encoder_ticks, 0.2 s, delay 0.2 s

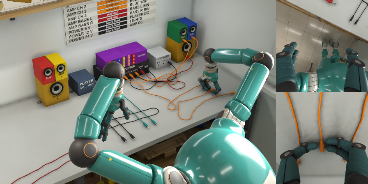R joints 67 131 -58 100 112 -71 11, 360 -615 1, -3 -16 -99, 97 -26 1, 19, tips 0 -19 129, 12 17 130, -12 18 131. L joints 157 74 -73 105 -47 113 -14, 372 167 258, 0 0 -100, 0 -100 0, 126, tips 0 75 145, 12 -74 147, -12 -74 147. Torso joints 324. Base. Camera -404 1102 1231, 48 -67 -56, -81 -59 2
2809,3535,1383,3188,3320,1244,2174,19,0,-19,129,12,17,130,-12,18,131,3833,2893,1218,3244,1518,3333,1889,126,0,75,145,12,-74,147,-12,-74,147,324,0,0,2048

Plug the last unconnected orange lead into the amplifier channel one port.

2808,3533,1379,3186,3320,1247,2171,10,0,-14,129,12,14,130,-12,12,130,3833,2892,1218,3244,1518,3333,1889,126,0,75,145,12,-74,147,-12,-74,147,324,0,0,2048
